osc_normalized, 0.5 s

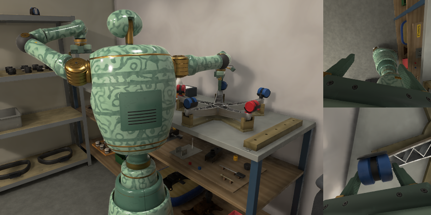R 424 -687 123, -1 -1 -100, -81 59 0, 76. L 402 224 322, 0 0 -100, -3 -100 0, 110. Base. Camera -1077 186 495, 92 -27 -29, -28 -96 -2

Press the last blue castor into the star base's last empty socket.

[0.004, 0.000, 0.145, 0.000, 0.000, 0.000, -0.38, 0.002, 0.000, 0.001, 0.000, 0.000, 0.000, -1.00, 0.000, 0.000, 0.000]
